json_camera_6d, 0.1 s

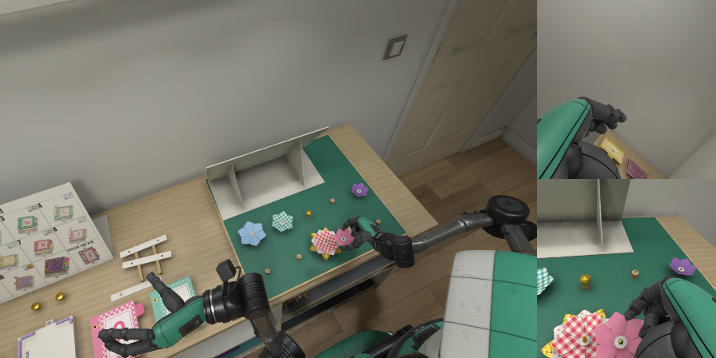R 244 185 988, -50 46 73, 10 -81 58, 33, tips 15 13 125, 15 78 125, 6 44 71, -10 40 63, -21 39 57. L -249 228 561, -91 -22 35, 41 -64 65, 96, tips 15 12 123, 21 -106 124, 4 -106 125, -13 -107 122, -28 -104 102. Base. Camera 1829, -2 -59 -81
{"right": {"position": [0.244, 0.185, 0.988], "rotation": [-0.863, -0.361, -0.354, 0.101, -0.809, 0.579], "gripper": 0.033, "thumb": [0.015, 0.013, 0.125], "index": [0.015, 0.078, 0.125], "middle": [0.006, 0.044, 0.071], "ring": [-0.010, 0.040, 0.063], "little": [-0.021, 0.039, 0.057]}, "left": {"position": [-0.249, 0.228, 0.561], "rotation": [-0.086, -0.739, -0.668, 0.406, -0.638, 0.654], "gripper": 0.096, "thumb": [0.015, 0.012, 0.123], "index": [0.021, -0.106, 0.124], "middle": [0.004, -0.106, 0.125], "ring": [-0.013, -0.107, 0.122], "little": [-0.028, -0.104, 0.102]}, "base": [0.000, 0.000, 0.000]}

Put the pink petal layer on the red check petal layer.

{"right": {"position": [0.239, 0.186, 0.989], "rotation": [-0.863, -0.361, -0.354, 0.100, -0.808, 0.580], "gripper": 0.018, "thumb": [0.015, 0.016, 0.124], "index": [0.015, 0.075, 0.125], "middle": [0.006, 0.043, 0.072], "ring": [-0.010, 0.040, 0.063], "little": [-0.021, 0.039, 0.057]}, "left": {"position": [-0.249, 0.228, 0.560], "rotation": [-0.085, -0.739, -0.668, 0.406, -0.638, 0.654], "gripper": 0.096, "thumb": [0.015, 0.012, 0.123], "index": [0.021, -0.106, 0.124], "middle": [0.004, -0.106, 0.125], "ring": [-0.013, -0.107, 0.122], "little": [-0.028, -0.104, 0.102]}, "base": [0.000, 0.000, 0.000]}
